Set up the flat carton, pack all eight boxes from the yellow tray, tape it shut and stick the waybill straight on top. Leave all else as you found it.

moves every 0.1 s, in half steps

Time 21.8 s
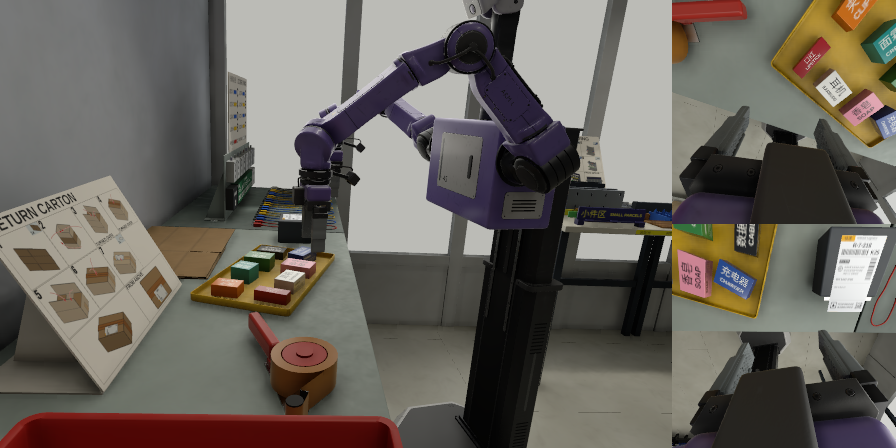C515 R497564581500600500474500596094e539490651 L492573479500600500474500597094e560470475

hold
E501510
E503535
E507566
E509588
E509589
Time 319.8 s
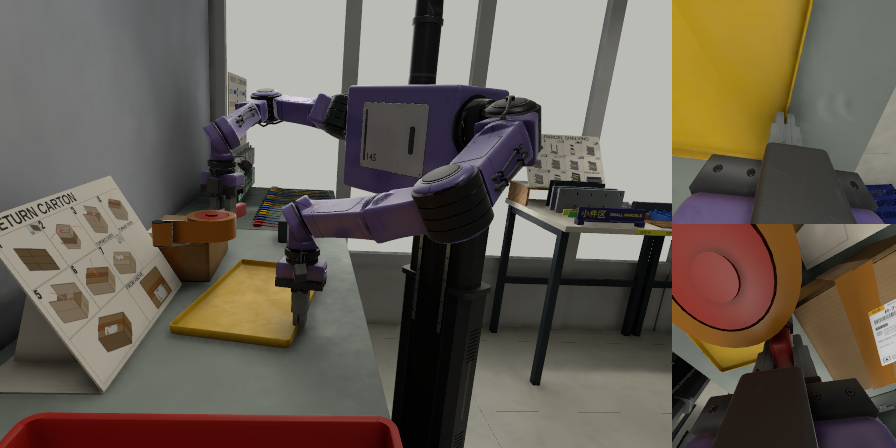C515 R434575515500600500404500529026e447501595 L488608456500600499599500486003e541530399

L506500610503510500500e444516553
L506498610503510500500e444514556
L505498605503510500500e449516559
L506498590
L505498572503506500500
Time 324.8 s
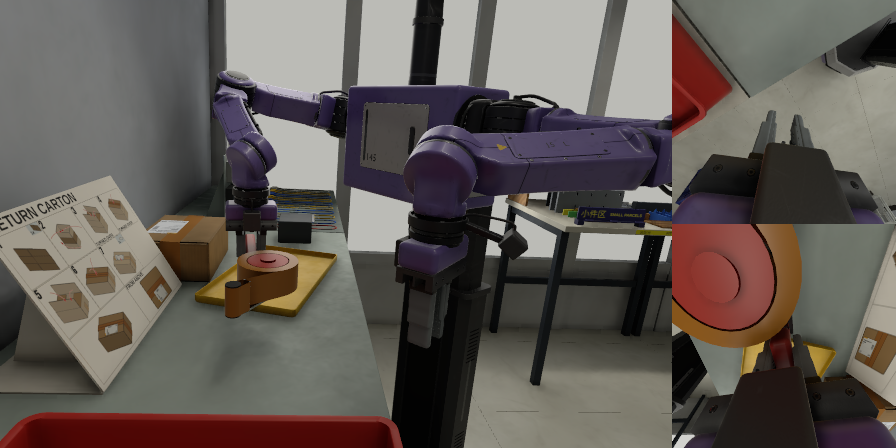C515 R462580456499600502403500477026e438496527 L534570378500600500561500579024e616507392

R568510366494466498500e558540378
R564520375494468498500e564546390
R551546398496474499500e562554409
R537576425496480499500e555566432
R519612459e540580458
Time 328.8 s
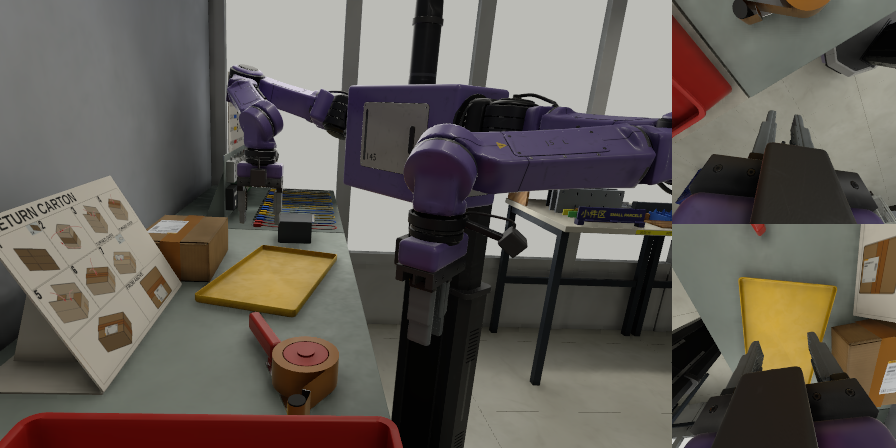C515 R461565489500600499400500495065e436488566 L534570379500600500561500580024e616507392

hold
hold
hold
hold
hold
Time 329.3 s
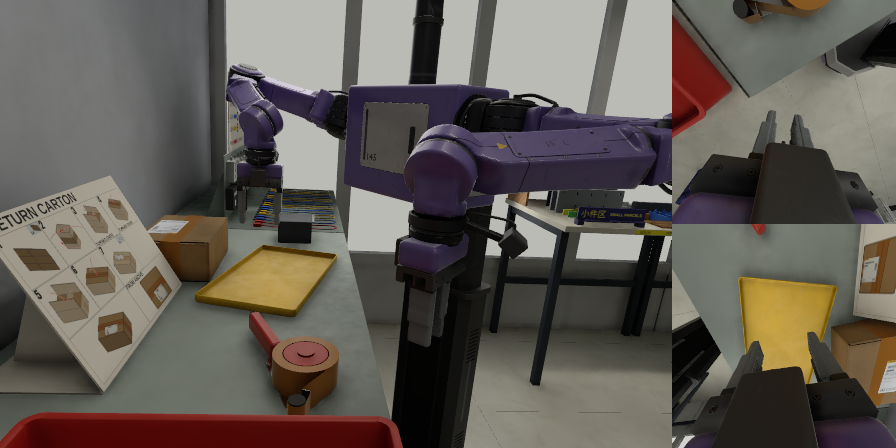C515 R461565489500600500400500495065e436487565 L534570378500600500561500579024e616507392

hold
hold
hold
hold
hold
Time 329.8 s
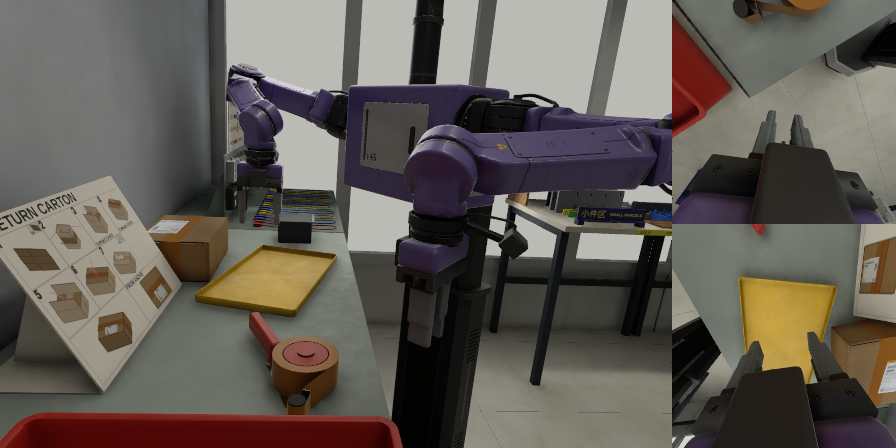C515 R461565489500600500400500495065e436487565 L534570378500600500561500579024e616507392

hold
hold
hold
hold
hold
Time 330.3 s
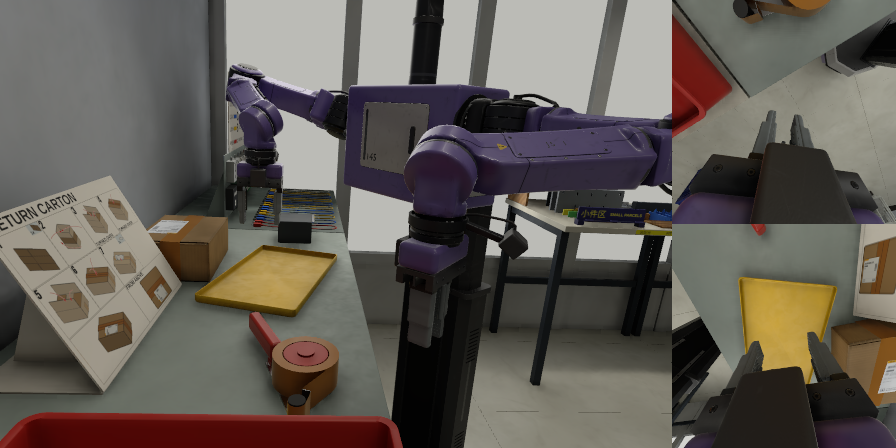C515 R461565489500600500400500495065e436487565 L534570378500600500561500579024e616507392

done
